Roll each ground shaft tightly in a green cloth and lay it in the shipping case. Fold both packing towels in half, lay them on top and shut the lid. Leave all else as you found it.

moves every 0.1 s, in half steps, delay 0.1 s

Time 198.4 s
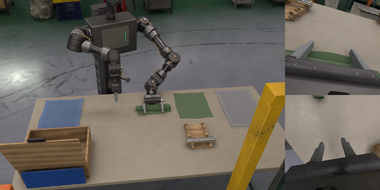C539 R467784599502598483510482402051e410695622 L530806589510537408401500490108e568774704

L501504497
L500504500
hold
hold
L500496500
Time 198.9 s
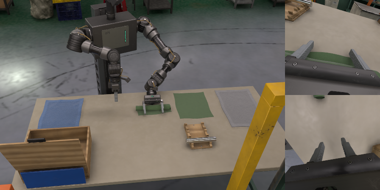C539 R467784599502598483510482402051e410695622 L530806588510537408401500490108e567773703

L500492500
L500486507
L498480515496500498500
L498478527494500499500
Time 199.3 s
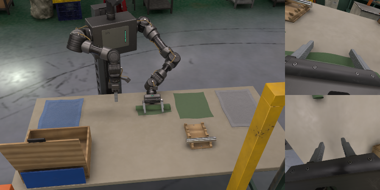C539 R467785599502598483510483402051e410695622 L530804589510537408401500490108e568773703

L497482533494500499500
L497484535494500499500
L495486537494500499500
L495490534494500499500
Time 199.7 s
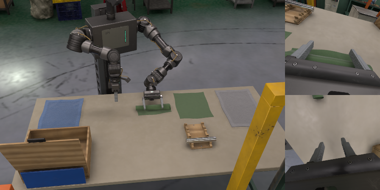C539 R467785599502598483510483402051e410695622 L529800596510533406401501490108e572773707

L498496530494500499500
L497504518
L498510508
hold
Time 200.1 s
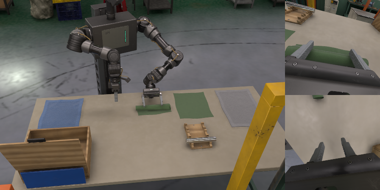C539 R467784599502598483510483402051e410695622 L529800601510531405401501490108e574773710

L500504500
hold
hold
hold
L500504500
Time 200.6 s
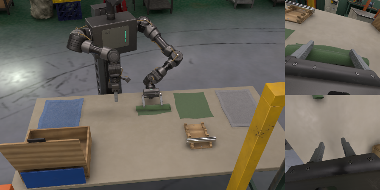C539 R467784599502598483510482402051e410695622 L528801601510531405401501490108e574773710

L500506500
hold
L500506500
L501508497
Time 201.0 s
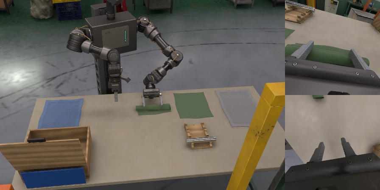C539 R467784599502598483510482402051e410695622 L529801601510530405401500490108e574774710

L502508492
L501508487503500498500
L502510485
L503510482
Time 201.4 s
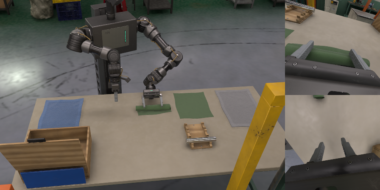C539 R467784599502598483510482402051e410695622 L529801599510530405401500489108e573774709

L502510480503500498500
L502510480
L503508479505502497500
L503508479
